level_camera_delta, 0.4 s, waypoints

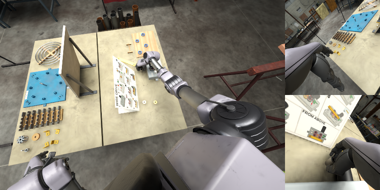R -13 808 528, 0 100 0, -98 0 19, 33, tips 15 23 125, 23 71 125, 5 71 125, -11 40 66, -27 37 59. L -441 554 -147, 0 100 0, 99 0 -17, 96, tips 15 12 123, 26 -105 124, 5 -106 125, -16 -106 122, -40 -102 103. Base. Camera 842, 0 95 32, 100 0 0

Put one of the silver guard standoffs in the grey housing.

R500500500500500500487t500507500i500495500m500495500r500500500l500500500 L500500500500500500500 B500500500
